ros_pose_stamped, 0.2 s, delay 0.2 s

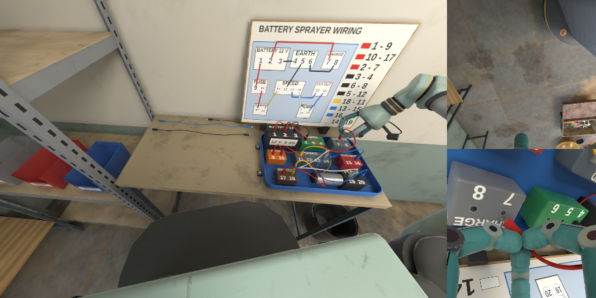R 450 -571 91, 15 45 -88, 30 83 47, 2, tips 0 -8 131, 9 4 132, -8 3 133. L 220 382 326, 0 0 -100, 0 -100 0, 142, tips 0 82 147, 71 -41 147, -71 -41 147. Base. Head -10 50. Camera 99 -14 529, 63 -11 -77, -17 -99 0
right_pose: {position: {x: 0.4499, y: -0.5713, z: 0.0914}, orientation: {x: 0.168, y: 0.955, z: 0.242, w: 0.038}}
right_gripper: {position: 0.0015}
right_thumb: {thumb_x: 0.0000, thumb_y: -0.0081, thumb_z: 0.1306}
right_index: {index_x: 0.0089, index_y: 0.0036, index_z: 0.1324}
right_middle: {middle_x: -0.0080, middle_y: 0.0033, middle_z: 0.1327}
left_pose: {position: {x: 0.2197, y: 0.3822, z: 0.3261}, orientation: {x: -1.000, y: 0.000, z: 0.001, w: 0.000}}
left_gripper: {position: 0.1421}
left_thumb: {thumb_x: 0.0000, thumb_y: 0.0820, thumb_z: 0.1466}
left_index: {index_x: 0.0711, index_y: -0.0410, index_z: 0.1465}
left_middle: {middle_x: -0.0711, middle_y: -0.0410, middle_z: 0.1465}
base: {forward: 0.0000, left: 0.0000, turn_left: 0.000}
head: {pan: -0.173, tilt: 0.874}

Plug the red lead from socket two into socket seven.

right_pose: {position: {x: 0.4496, y: -0.5692, z: 0.0917}, orientation: {x: 0.168, y: 0.955, z: 0.241, w: 0.038}}
right_gripper: {position: 0.0000}
right_thumb: {thumb_x: 0.0000, thumb_y: -0.0066, thumb_z: 0.1295}
right_index: {index_x: 0.0033, index_y: 0.0020, index_z: 0.1287}
right_middle: {middle_x: -0.0031, middle_y: 0.0021, middle_z: 0.1294}
left_pose: {position: {x: 0.2198, y: 0.3819, z: 0.3262}, orientation: {x: -1.000, y: 0.000, z: 0.001, w: 0.000}}
base: {forward: 0.0001, left: -0.0002, turn_left: 0.000}
